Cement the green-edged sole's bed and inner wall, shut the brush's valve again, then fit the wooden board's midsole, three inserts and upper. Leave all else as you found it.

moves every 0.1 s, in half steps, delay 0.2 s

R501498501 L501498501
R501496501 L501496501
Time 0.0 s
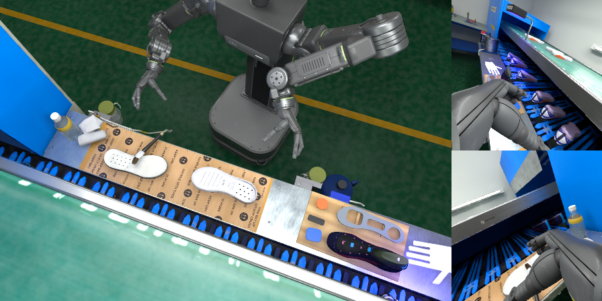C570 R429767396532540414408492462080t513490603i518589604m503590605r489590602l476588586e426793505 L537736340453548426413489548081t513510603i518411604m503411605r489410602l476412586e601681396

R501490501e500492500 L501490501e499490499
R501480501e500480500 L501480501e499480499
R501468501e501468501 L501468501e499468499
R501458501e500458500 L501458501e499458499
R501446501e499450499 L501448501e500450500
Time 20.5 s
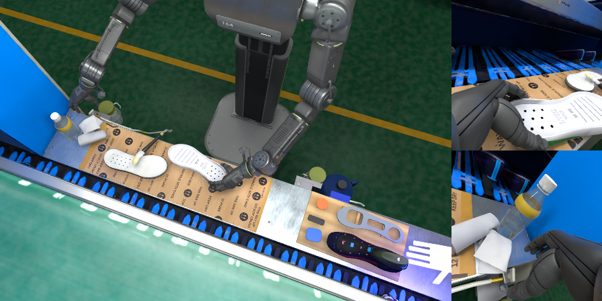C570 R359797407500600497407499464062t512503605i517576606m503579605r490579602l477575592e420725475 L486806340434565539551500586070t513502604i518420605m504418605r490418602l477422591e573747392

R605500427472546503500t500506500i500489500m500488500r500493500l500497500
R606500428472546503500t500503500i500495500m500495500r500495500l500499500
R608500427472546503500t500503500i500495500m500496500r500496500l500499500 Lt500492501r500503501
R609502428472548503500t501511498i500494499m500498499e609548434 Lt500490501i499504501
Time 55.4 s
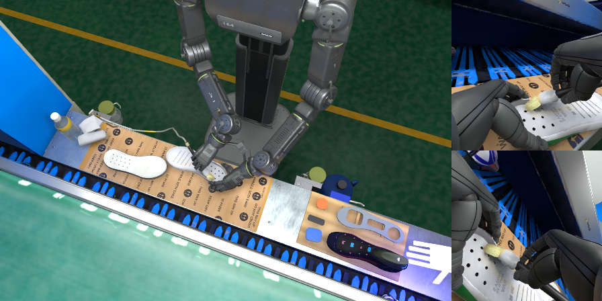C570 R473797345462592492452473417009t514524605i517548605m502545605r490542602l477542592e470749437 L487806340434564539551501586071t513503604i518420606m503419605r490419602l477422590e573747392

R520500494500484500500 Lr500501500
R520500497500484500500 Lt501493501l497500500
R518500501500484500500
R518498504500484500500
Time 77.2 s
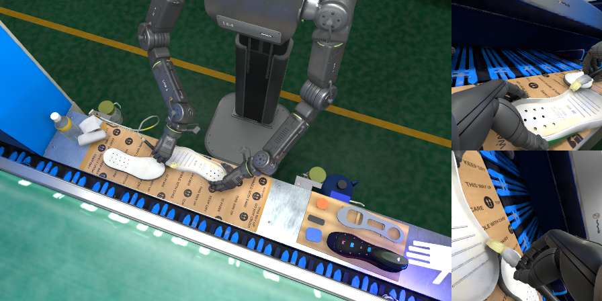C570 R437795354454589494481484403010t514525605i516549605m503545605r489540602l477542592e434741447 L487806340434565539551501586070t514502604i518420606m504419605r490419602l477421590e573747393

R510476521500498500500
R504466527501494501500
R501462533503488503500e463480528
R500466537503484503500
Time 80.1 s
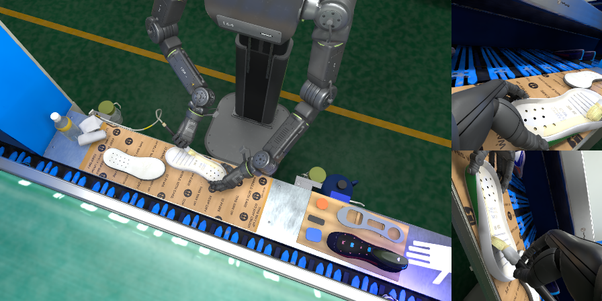C570 R452796369446583487490478403009t516526605i517550606m503545605r490540601l477542592e439743459 L487806341434565539551501586070t514502604i519420606m504419605r490419602l477422591e573747392

R465496513504500507500
R465498510504500507500i500485494
R465498504
R467496501504500504500t492521492i500487495r501495497 Lt502486501i499507500m500504500
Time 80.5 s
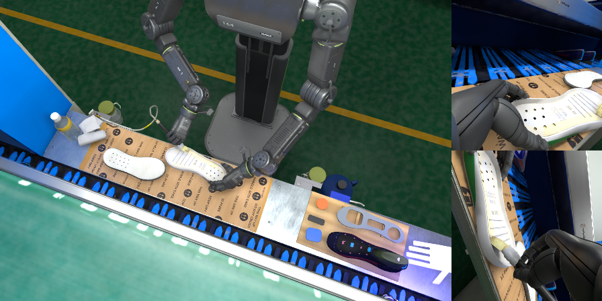C570 R446796372443582490491481402009t516526605i517550606m503545605r490540601l477542592e435741461 L487806341434565539551501586070t514502604i519420606m504419605r490419602l477422591e573747392

R467496499504500504500
R470496499504502504500
R470498496503502506500 Lt501488501i500506501
R472498494503502506500 Lt500490501i500505501m500503500
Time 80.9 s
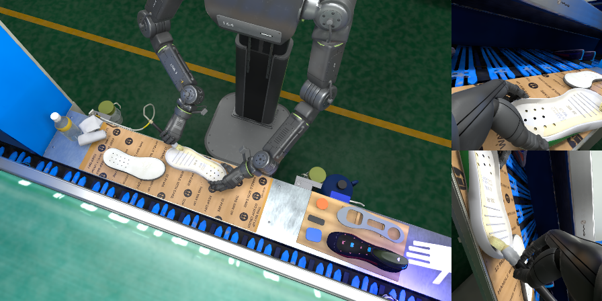C570 R441795372441581491491483402009t516525605i518550606m503545606r489541601l477542592e432739461 L487806341434565539551501586070t514502604i518420605m504419605r490419602l477422591e573747392

R472498491503504506500 Lt500491501i500504501
R472498489
R473498484501504501500e489496483 Lt500490501i500505501
R476498482 Lt500487501i500507501
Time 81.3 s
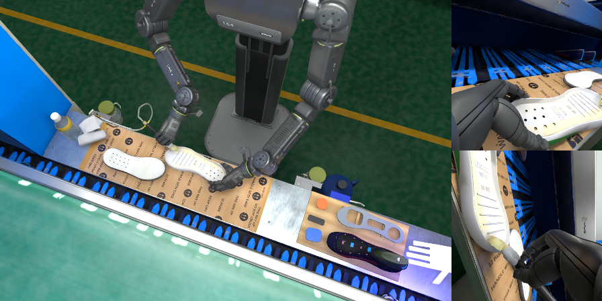C570 R436795371439579494490484402009t516525605i519549605m503545606r489541601l477542592e431738460 L487806340434565539551501586071t514503604i518420606m504419605r490419602l477422591e573747392

R477498480500504500500 Lt500486501m500504500
R480498477 Lt500485501i499508501
R486498475 Ll497499500
R490498473501502501500
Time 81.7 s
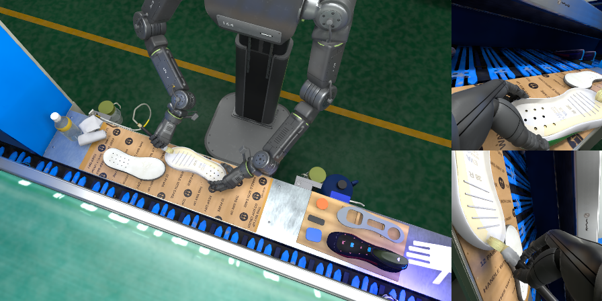C570 R431795368439579495488485402009t515525605i519549605m503545606r489542601l477542592e430738457 L487806340434565538551501586070t514502604i519420606m504419605r490419602l477422591e573747392

R493498470
R497496469499504501500 Lr500503500l497500500
R503498469 Lt499485501m499505500
R510498470
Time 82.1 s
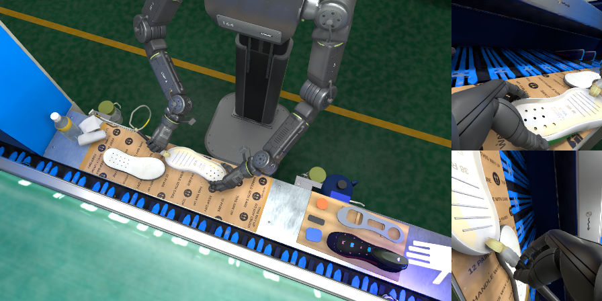C570 R429795364439579497486485402010t515525605i519549605m503545606r489542601l477542592e430739454 L487806341434565538551501586070t514502604i518420606m504419605r490419602l477421590e573747393

R513500473499502499500 Li500508501
R517498475497502497500
R520498477497504497500
R526500483496504496500t495523492i498490496m501494497r502492496
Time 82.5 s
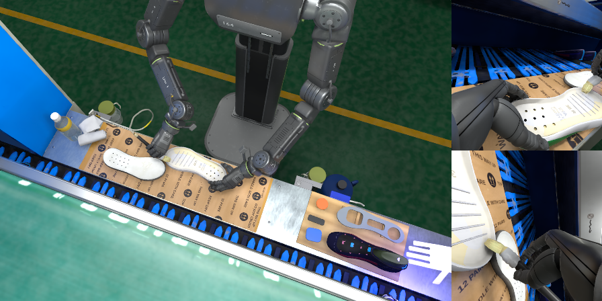C570 R430795359439579497484484402010t514524605i519548605m503545606r489542601l477542592e432740449 L487806340434565538551501586070t514502604i518420606m503419605r490419602l477421590e573747393

R528500486496504496500
R531500489496504496500
R533500490496504496500t496523492i500488496r501494497
R525500494
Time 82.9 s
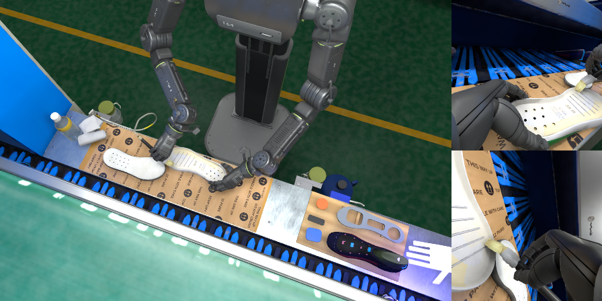C570 R433795355441580497482483403010t514524605i517548605m503545605r490541601l477542592e436742447 L487806340434565538551501586070t514502605i518420606m503419605r490419602l477421590e573747393

hold
hold
hold
hold
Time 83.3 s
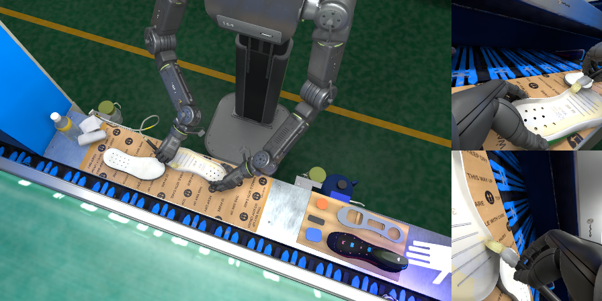C570 R438795354442581497480481404010t514524605i519548605m503545605r490541601l477542592e439743445 L487806340434565538551501586070t514502605i518420606m503419605r490420602l477421590e573747393

R514500500499502499500
R528500497497506497500
R538500496496508496500t497524491i498489495e524510487
R542500497496508496500
R545500497494508494500e540514494
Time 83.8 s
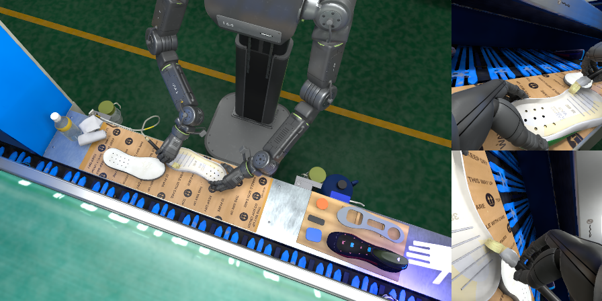C570 R439795354443582497478481404010t514524605i519548605m503545605r490541601l477542592e440744445 L487806340434565539551501586069t513502605i518420606m503419605r490420602l477421590e573747393

R545500497494508494500e554518503
R545502497494510494500e565520506
R545502497493510496500e569518504 Lm501505501r500503501l495500500
R545502497493510496500t498523492m500494497r501495497e564514499
